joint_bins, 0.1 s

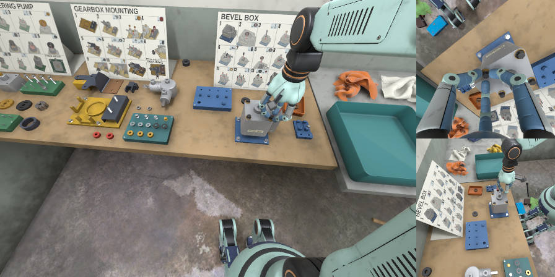R joints 0 0 107 0 62 -21, 395 -3 149, 0 0 -100, 93 36 0, 16, tips 0 -16 147, 13 8 146, -14 8 146. Torso joints 175. Camera 48 210 560, 53 0 -85, 0 -100 0

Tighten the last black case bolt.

128 128 129 128 127 83 29 128 128 128 128 128 128 128 128 128 128
